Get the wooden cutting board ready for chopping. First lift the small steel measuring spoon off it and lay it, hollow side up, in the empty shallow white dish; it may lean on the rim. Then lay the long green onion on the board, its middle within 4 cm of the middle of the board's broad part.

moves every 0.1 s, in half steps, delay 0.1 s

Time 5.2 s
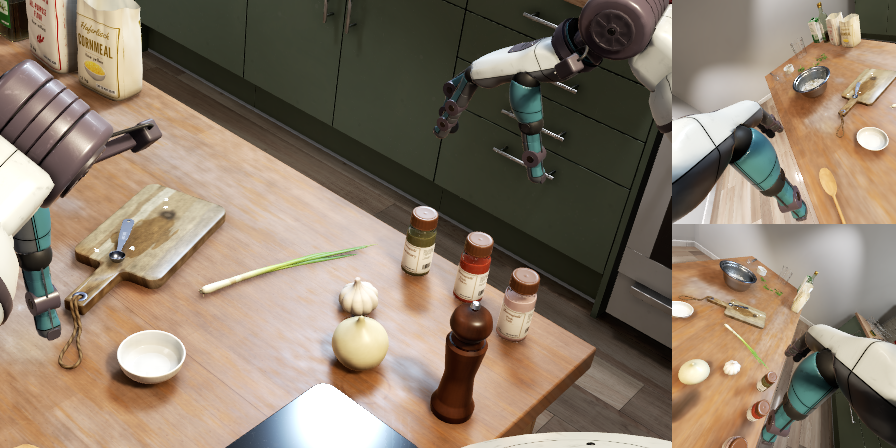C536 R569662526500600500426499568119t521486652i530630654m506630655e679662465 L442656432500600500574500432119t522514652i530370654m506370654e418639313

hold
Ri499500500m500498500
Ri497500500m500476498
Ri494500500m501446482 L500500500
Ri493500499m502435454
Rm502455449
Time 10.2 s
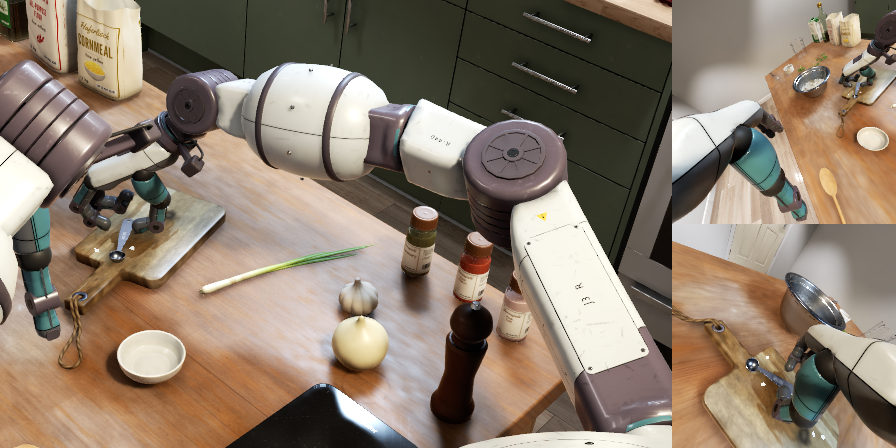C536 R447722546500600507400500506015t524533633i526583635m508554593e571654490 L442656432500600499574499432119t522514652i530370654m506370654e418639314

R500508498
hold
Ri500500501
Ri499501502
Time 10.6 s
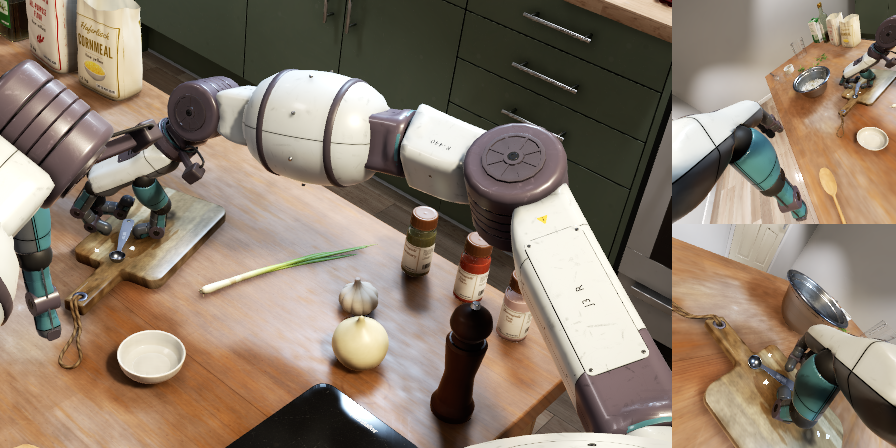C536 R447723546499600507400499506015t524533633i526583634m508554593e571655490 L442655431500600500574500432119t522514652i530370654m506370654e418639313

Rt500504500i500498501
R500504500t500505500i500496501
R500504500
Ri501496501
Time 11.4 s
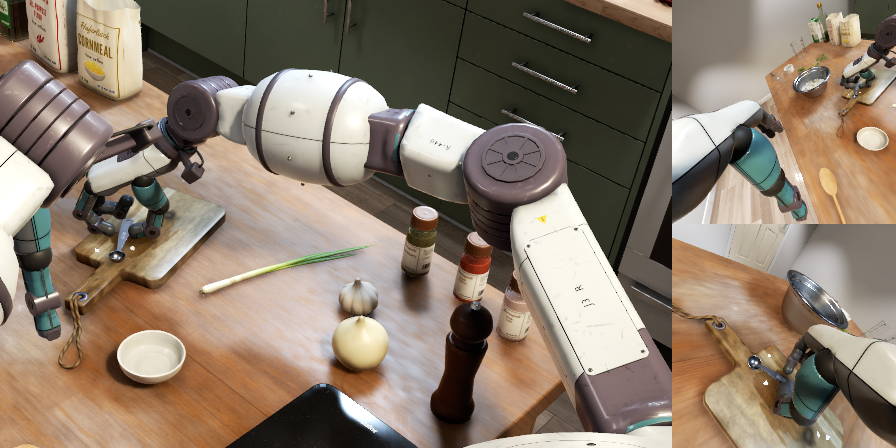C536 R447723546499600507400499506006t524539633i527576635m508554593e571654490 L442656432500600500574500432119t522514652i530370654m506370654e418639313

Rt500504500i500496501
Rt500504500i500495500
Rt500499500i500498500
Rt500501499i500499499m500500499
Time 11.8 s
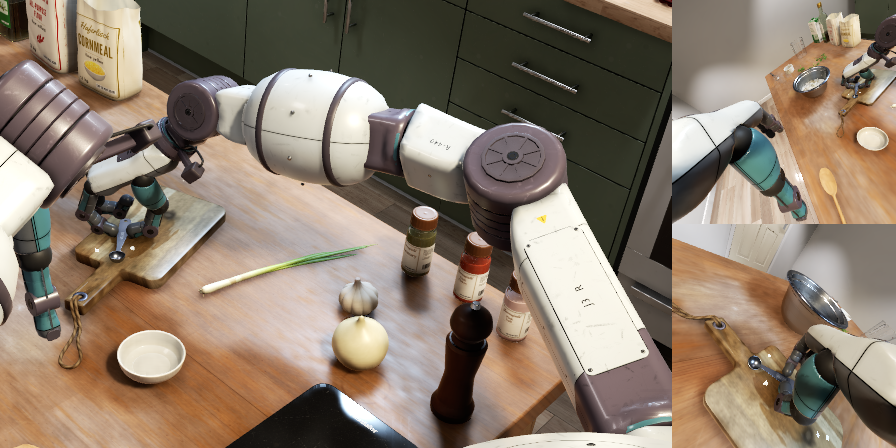C536 R447723546499600507400499506001t524541634i527571635m508554593e571654490 L442656432500600500574500432119t522514652i530370654m506370654e418639313

Rt500503498i500498499m500500496
hold
Rt500504499i500497500m500500496
Rt501503499m500500496
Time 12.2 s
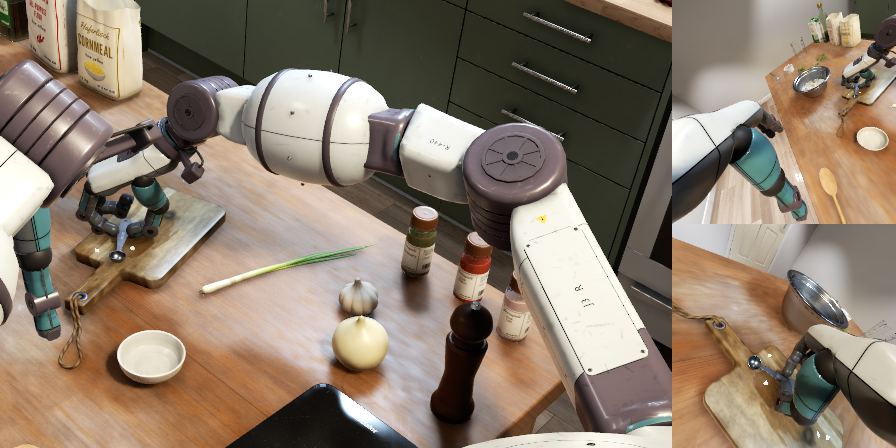C536 R447723546499600507400499506001t524542633i527571635m509554590e571654490 L442656432500600500574500432119t522514652i530370654m506370654e418639313

Ri501497499m500500496
Rm500500496
hold
Ri500497499m500500497
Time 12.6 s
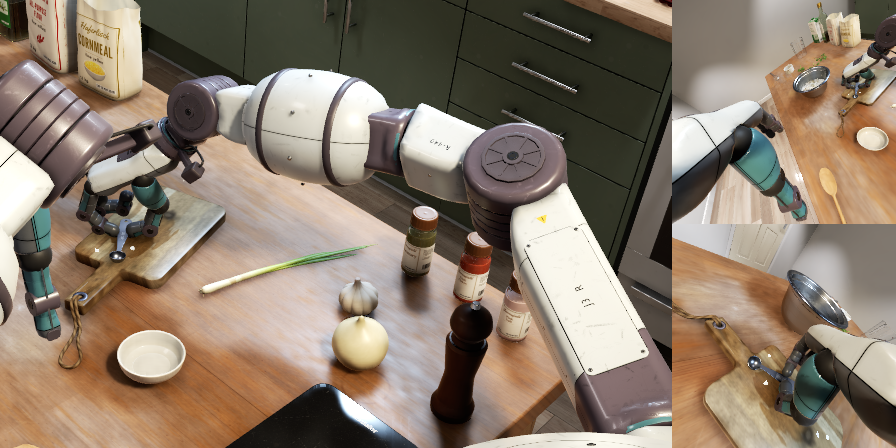C536 R447723546499600507400499506000t524542633i528571635m509554585e571654490 L442656432500600500574500432119t522514652i530370654m506370654e418639313

hold
R500502500m500501498
R500492500
R502480500
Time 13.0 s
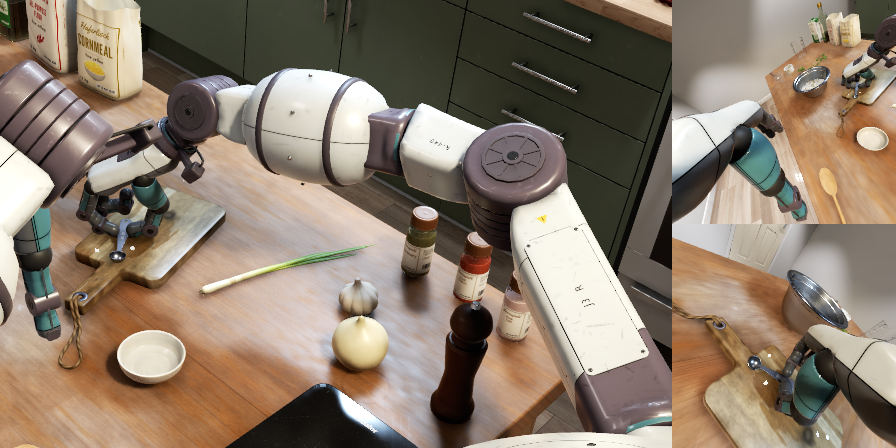C536 R447723546500600507400499506000t524542633i527571635m509555582e571654490 L442656432500600500574500432119t522514652i530370654m506370654e418639313

R503458496502500500500
R505444487504498499500
R512440460510498500500
R521446435516496501500
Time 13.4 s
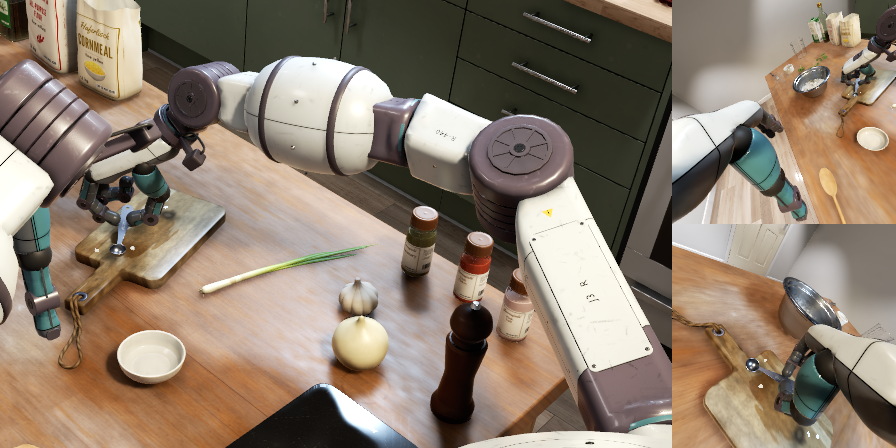C536 R447718546500600507400499505000t524542633i527570635m509555581e572650489 L442656432500600499574499432119t522514652i530370654m506370654e418639313

R534460409520494500500
R539474394520494500500e578432487
R539486385522494502500e573434482
R538494387522494502500e561438477
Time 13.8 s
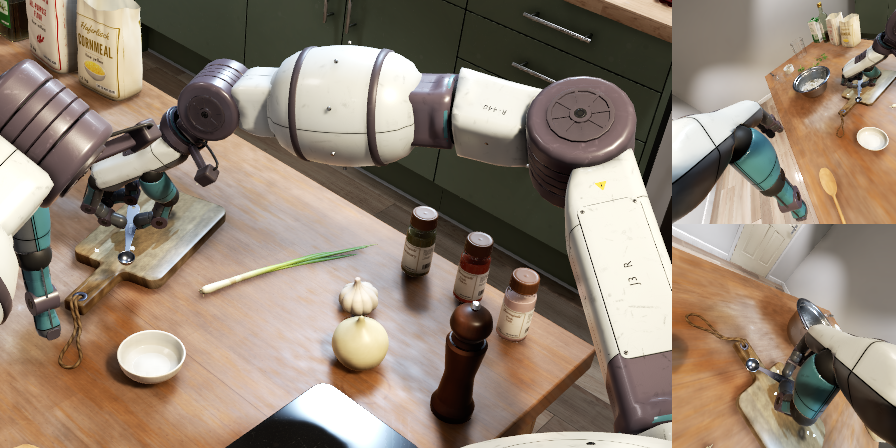C536 R453708529499598522400498502000t524542633i527570635m509555581e587635487 L442656432500600499574499432119t522514652i530370654m506370654e418639314

R540496388520494500500e557452481
R538496391518494500500e546462483
R533500405518494501500e534468484
R528508422514494501500
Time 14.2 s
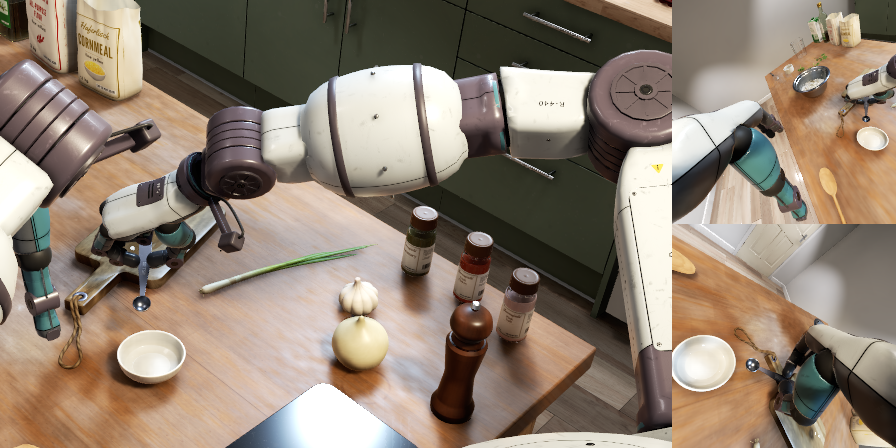C536 R461706507496593537400497497000t524542633i527570635m509555581e599624483 L442656432500600499574499432119t522514652i530370654m506370654e418639314

R519520447510496500500
R510526469506498499500
R504520489
R500508498
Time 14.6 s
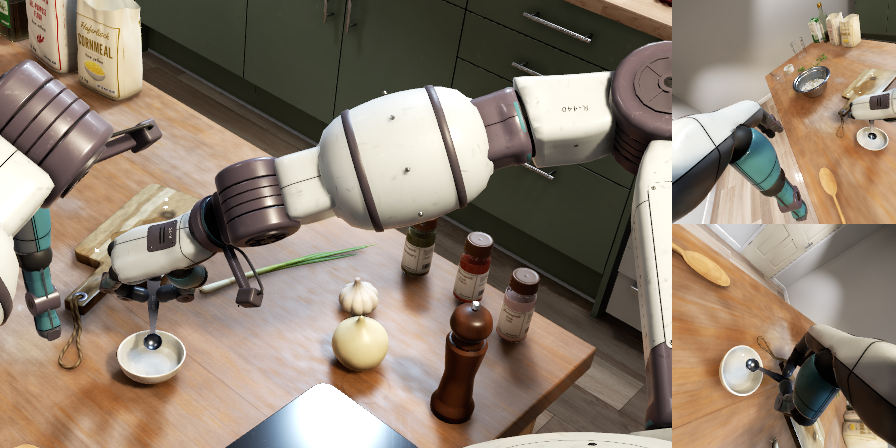C536 R466709495494589545400496494000t524542633i527570635m509555581e602622481 L442656432500600500574500432119t522514652i530370654m506370654e418639313

R500500500
hold
R498502500
R494514501
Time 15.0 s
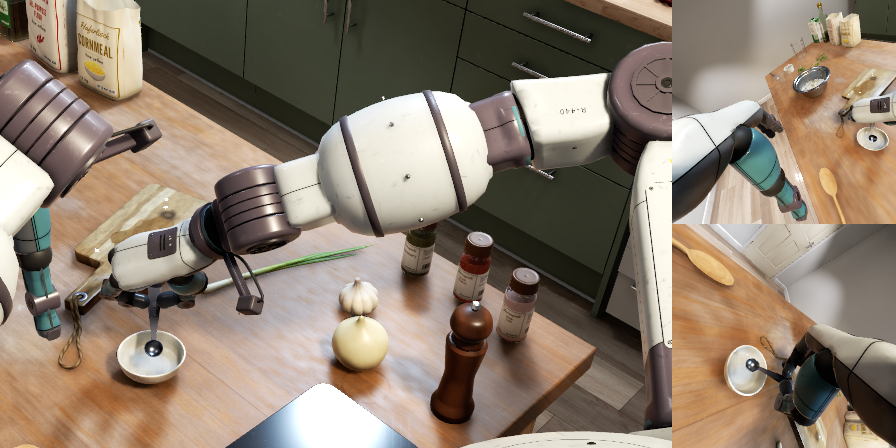C536 R466710494494589545400497494000t524542633i527570635m509555581e602622481 L442656432500600500574500432119t522514652i530370654m506370654e418639313

R489528502
R489538502
R496540501
R500530500
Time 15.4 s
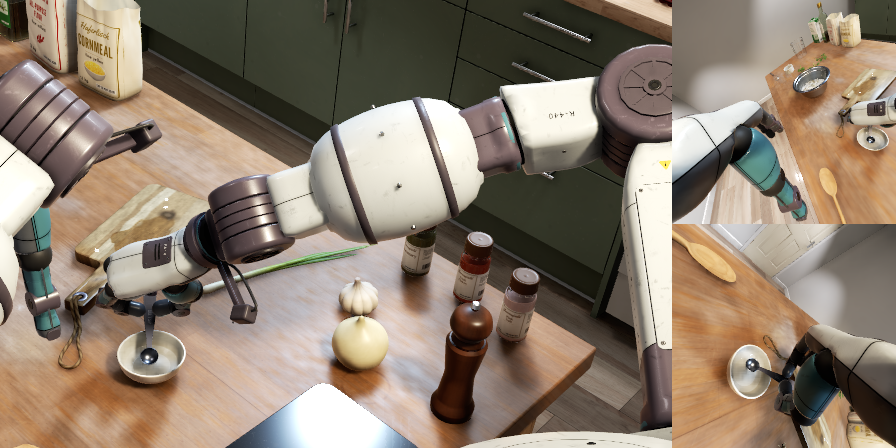C536 R464714495494589544400497494000t524542633i527570635m509555581e599624482 L442656432500600500574500432119t522514652i530370654m506370654e418639313

R500520500
R500510500t500503499i501497498
hold
R500502500
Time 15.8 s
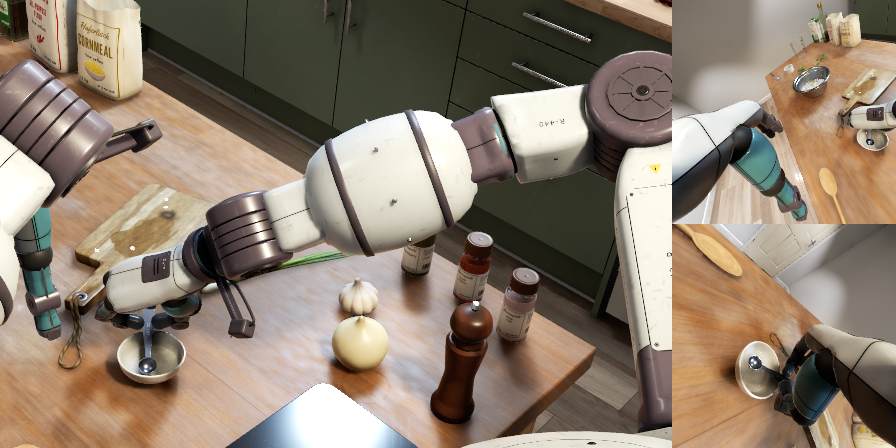C536 R464719495494590544400497494000t525542633i527570635m509555581e598626484 L442656432500600500574500432119t522514652i530370654m506370654e418639313

hold
Rt500502500i500497499
Rt500501500i500499500
Rt500499500i500501500
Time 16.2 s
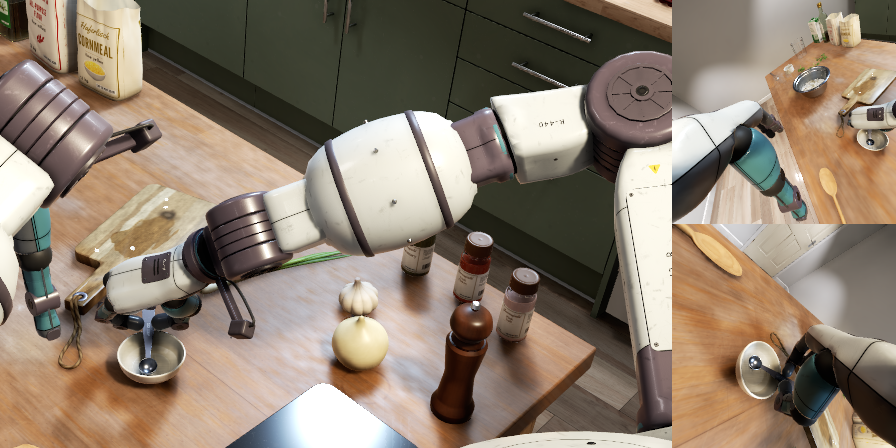C536 R464720495494590544400497494001t525542633i527570635m509555581e598626484 L442656432500600500574500432119t522514652i530370654m506370654e418639313

hold
Rt500499500i500501500
Rt500498500i500502500
Rt500496500i500504500
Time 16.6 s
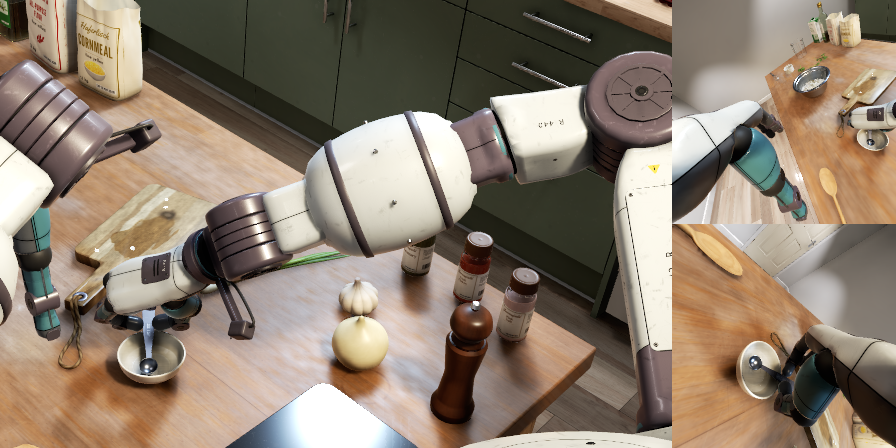C536 R464720495494589544400497494002t524541633i527571635m509555581e598626484 L442656432500600499574500432119t522514652i530370654m506370654e418639313

Rt500493500i499509500m500499504
Rt500493500i499509500m500500507
Rt500496500i499507500m500499509
Rt500499500i499503500m500500507
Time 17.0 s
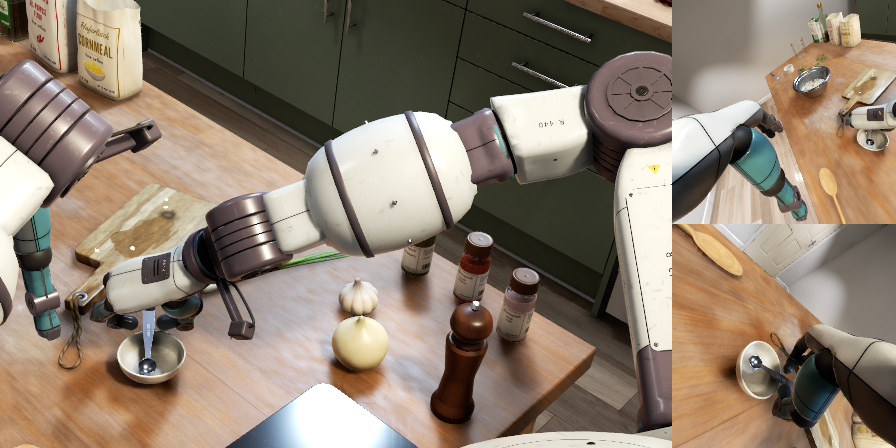C536 R464720495494589544400497494012t524534633i527580635m509555585e598626484 L442656432500600500574500432119t522514652i530370654m506370654e418639313

hold
Rm500500502
hold
hold
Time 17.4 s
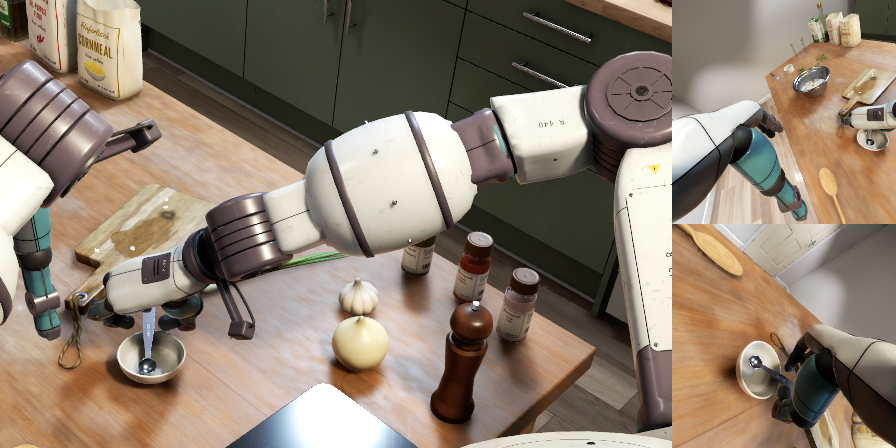C536 R464720495494589544400497494014t524534633i526583635m509554592e598626484 L442656432500600500574500432119t522514652i530370654m506370654e418639313

R500486500
R500470500
R502452502500502500500
R505446505498506500500e521496498
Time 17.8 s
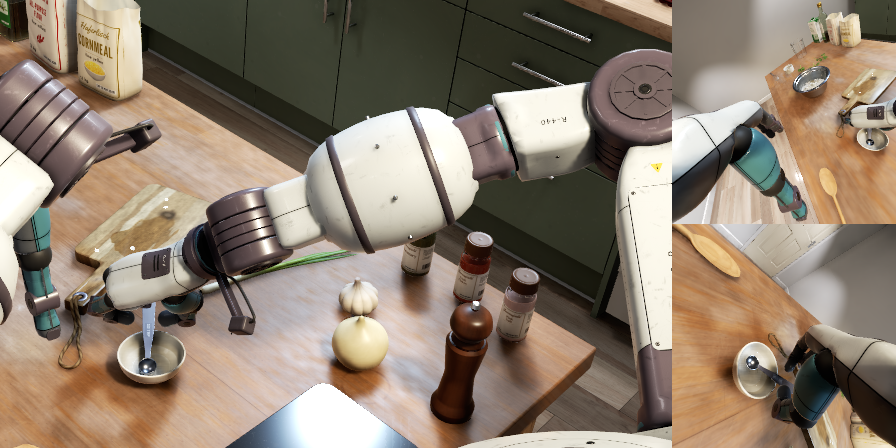C536 R464717495494589544400497494014t524534633i526583635m509554592e598625483 L442656432500600499574499432119t522514652i530370654m506370654e418639313

R513446517492516498500e527512505
R526456534488528500500e528508503
R539468552484538501500e535502501
R552478567479544502500
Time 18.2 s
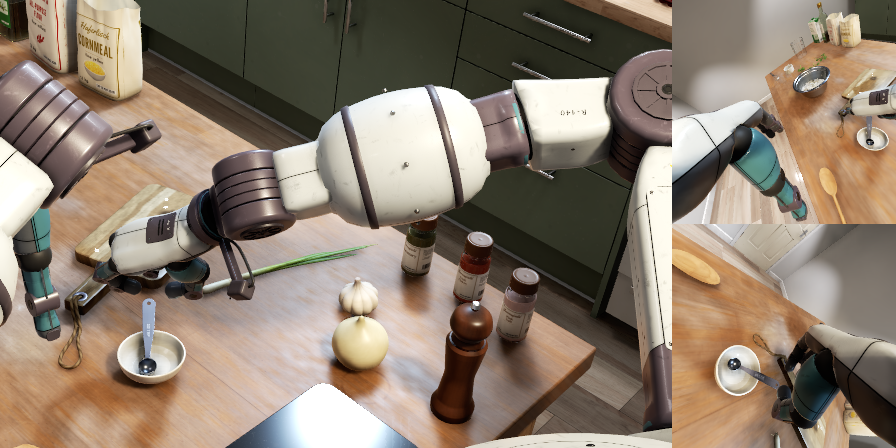C536 R466708497498591542400497502014t524534633i526583635m509554592e603625483 L442656432500600500574500432119t522514652i530370654m506370654e417639313

R566496580477548502500
R571506587477552504500
R572512590478554508500
R573512588478556510500
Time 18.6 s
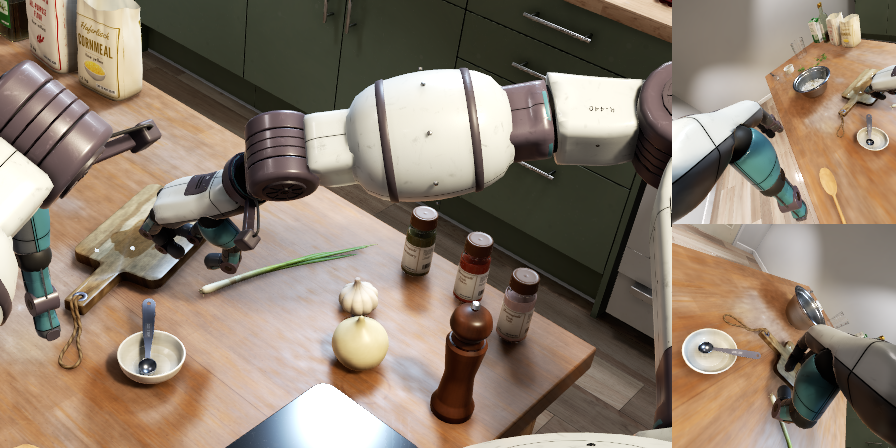C536 R478704510507596527406498533014t524534633i526583635m509554592e612627483 L442656431500600500574500432119t522514652i530370654m506370654e418639313

R573514584480554510500
R568518579484550511500
R556526566487542512500
R545532552490536510500
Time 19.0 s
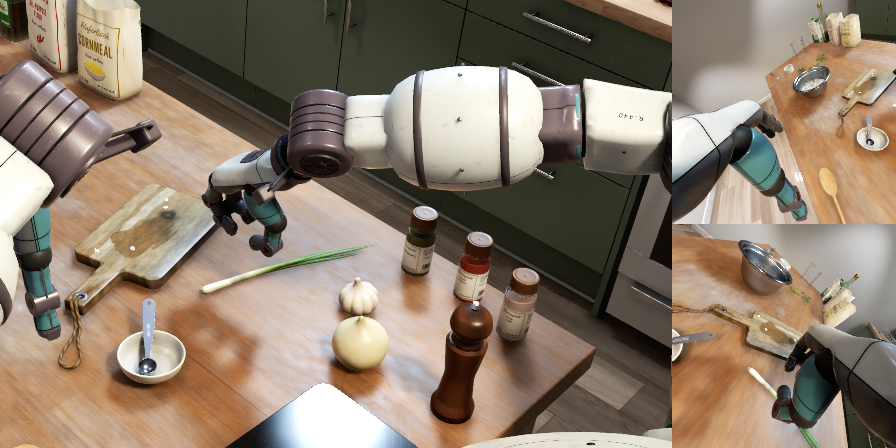C536 R494708529505600506428499570014t524534633i526583635m509554592e622632484 L442656432500600500574500432119t522514652i530370654m506370654e418639313

R527536530495524507500e515524507
R512536513497514504500e505520507
R502524502
hold
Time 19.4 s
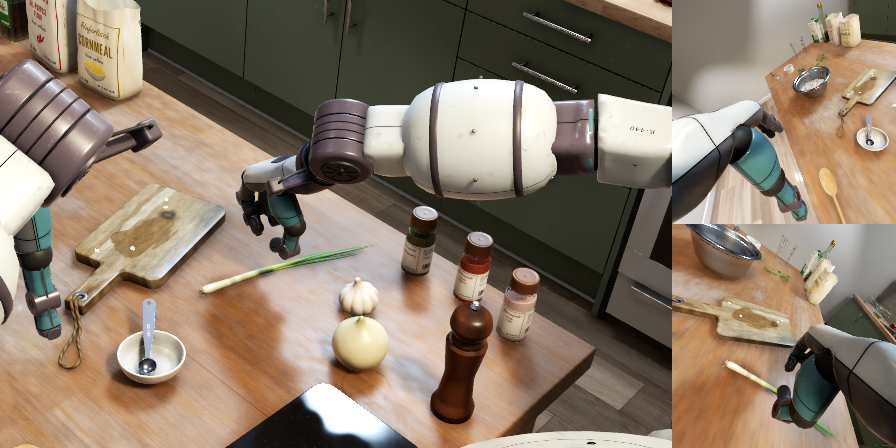C536 R501715536500600500443500582014t524534633i526583635m509554592e626637486 L442656432500600500574500432119t522514652i530370654m506370654e418639314

hold
hold
R502520500
R500540502
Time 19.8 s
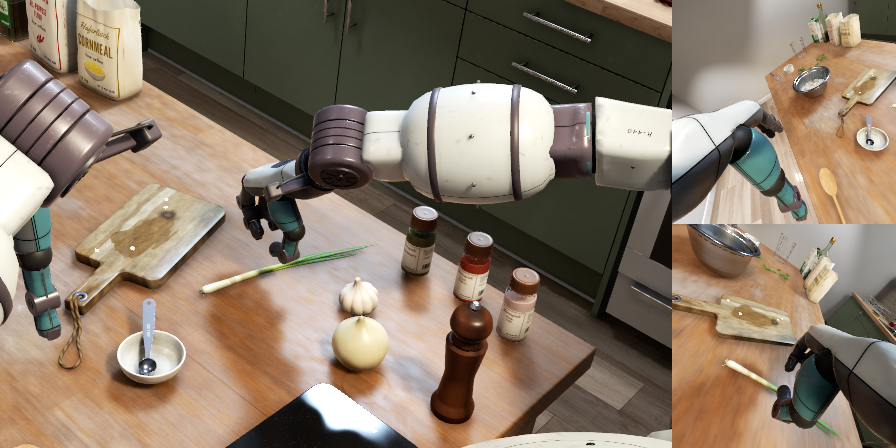C536 R501716536500600500443500582014t524534633i526583635m509554592e626637486 L442656432500600500574500432119t522514652i530370654m506370654e418639314

R500552502
R500550502
R500540500500498500500
R500528500
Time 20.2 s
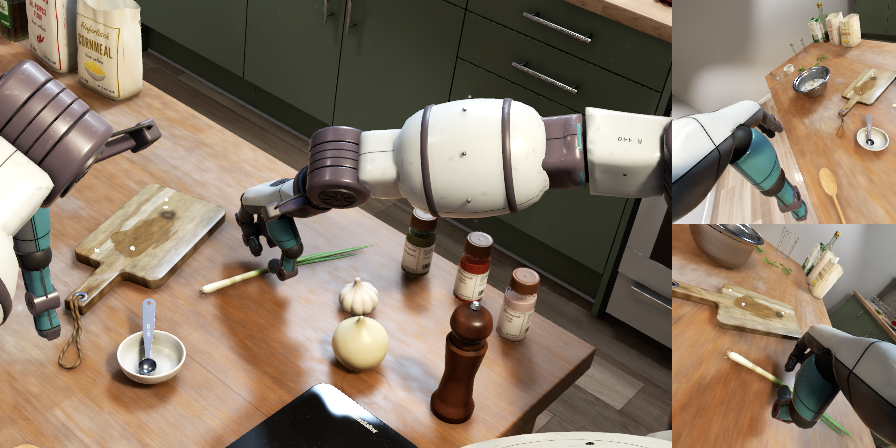C536 R501725537500600500443500582014t524534633i526583635m509554592e624640487 L442656432500600499574499432119t522514652i530370654m506370654e418639314

R500512500
hold
hold
Rt500501500i500499501
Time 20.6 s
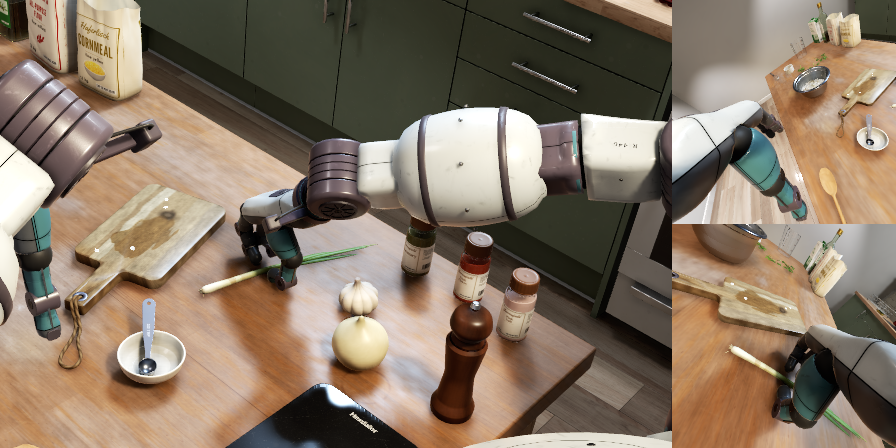C536 R501728537500600500442500582014t524534633i526582634m509554592e624641487 L442656432500600500574500432119t522514652i530370654m506370654e418639314

Rt500505500i501496501
hold
Ri500496501
Ri500496500
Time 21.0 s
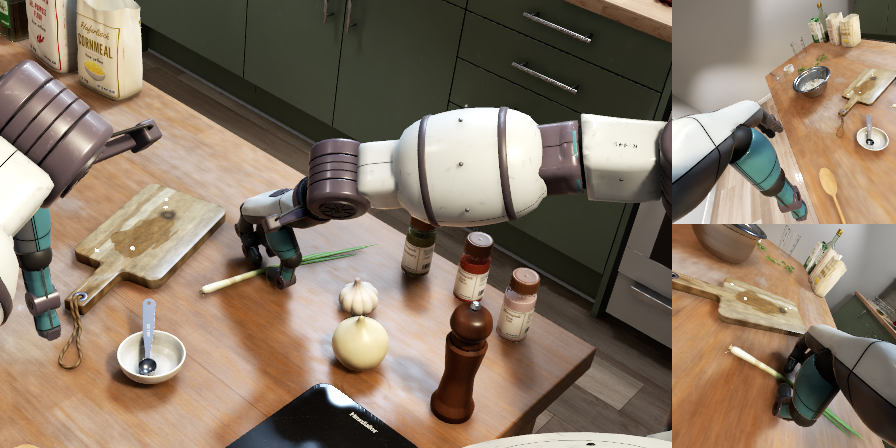C536 R501728537500600500442500582009t524537633i527579635m509554592e624641487 L442656432500600500574500432119t522514652i530370654m506370654e418639314

Rt500501500i500496500
Rt500502500i501496500
Rt499503500i500496501
Rt500504500i500496501
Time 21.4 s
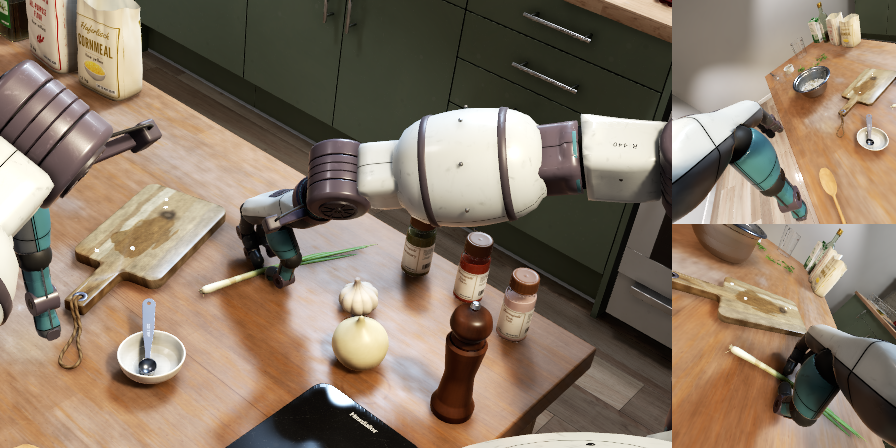C536 R501728537500600500442500582005t524539633i527574634m509554592e624641487 L442656432500600500574500432119t522514652i530370654m506370654e418639314

Rt500504500i500496501
Rt500504500i500496501
Rt500504500i501496501
Rt500504500i501496501
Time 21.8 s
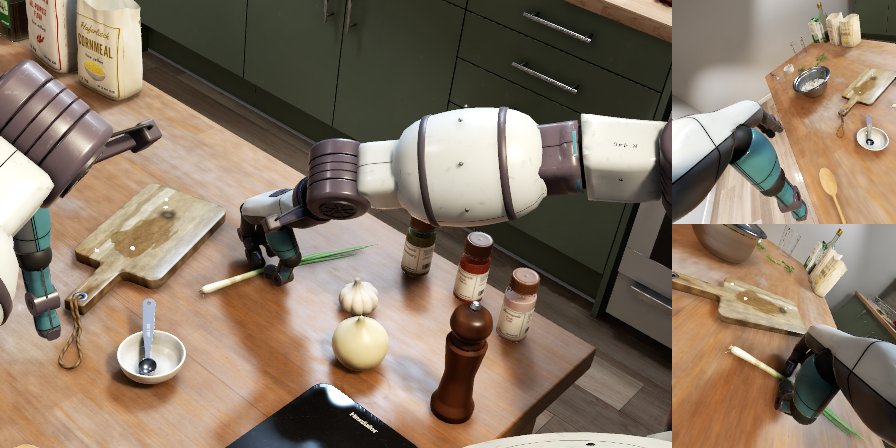C536 R501728537500600500442500582000t524544633i527569635m509554592e624641487 L442656432500600500574500432119t522514652i530370654m506370654e418639314

Rt500500499i500499499
Rt501501498i500499498m500500497
Rm500499496
Rt500504499i500497500m500500496
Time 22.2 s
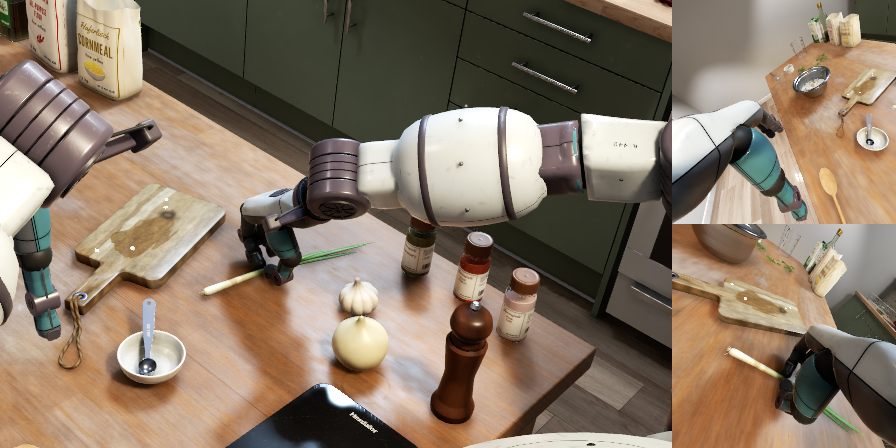C536 R501728537500600500443500582000t524544633i528568635m509554592e624641487 L442656432500600500574500432119t522514652i530370654m506370654e418639314

Rm500500496
Rm500500496
Rm500500496
R500494500
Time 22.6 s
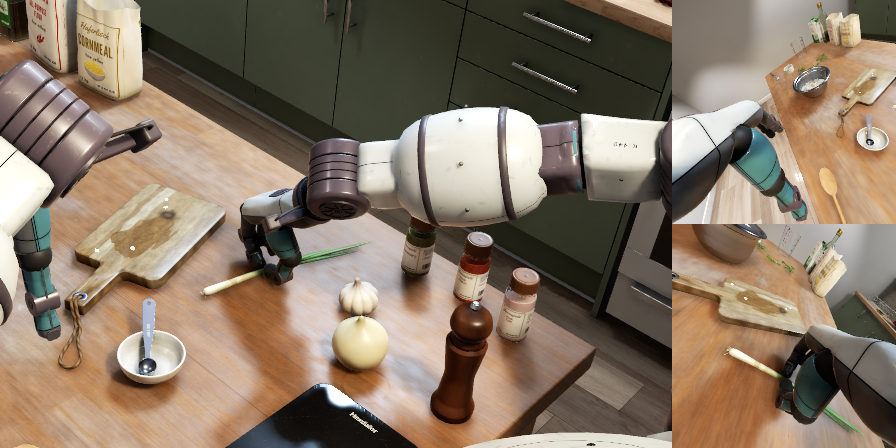C536 R501728537500600500442500582000t524545633i527568635m509554587e624641487 L442656432500600500574500432119t522514652i530370654m506370654e418639314

R500482500
R500462500
R496446501500498500500
R481436502500490500500
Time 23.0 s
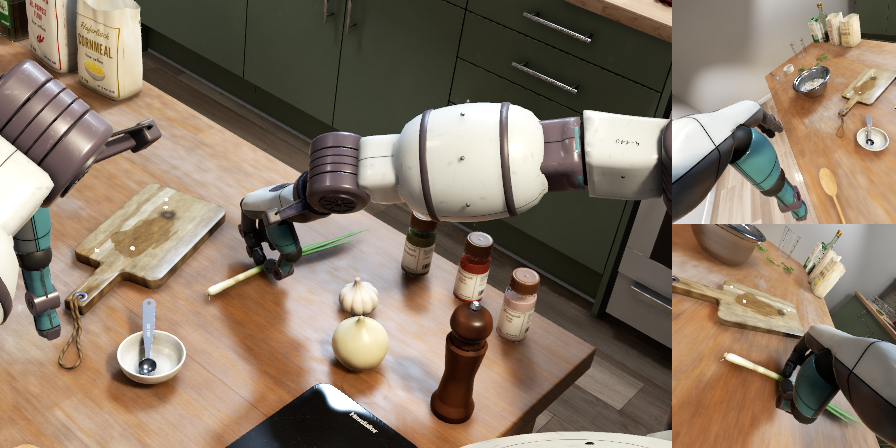C536 R501726537500600500442500582000t524545633i527568636m509554584e624640487 L442656432500600499574499432119t522514652i530370654m506370654e418639314

R464436507500480500500
R434448516500472500500
R408464521500466500500
R391482524500462500500e407512516
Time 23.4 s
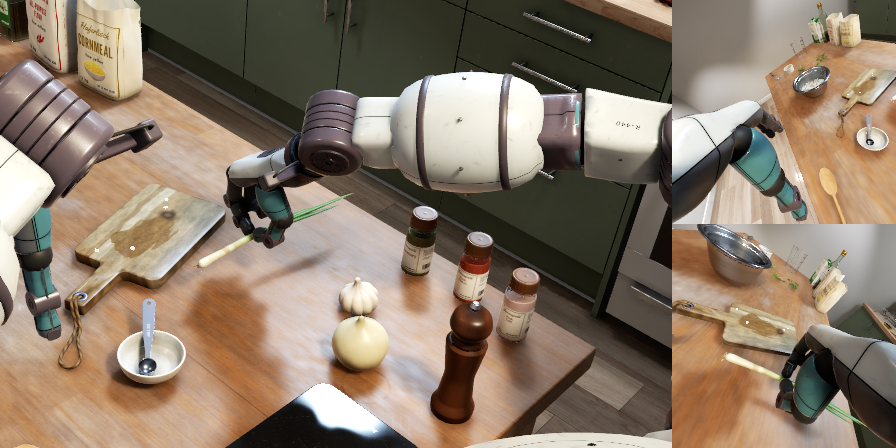C536 R493712538500600500433500574000t524545633i527568636m509554584e620636486 L442655431500600500574500432119t522514652i530370654m506370654e417639313

R389494525500462500500e403528518
R391502526500464502500
R395502524500464502500
R406506520500468502500
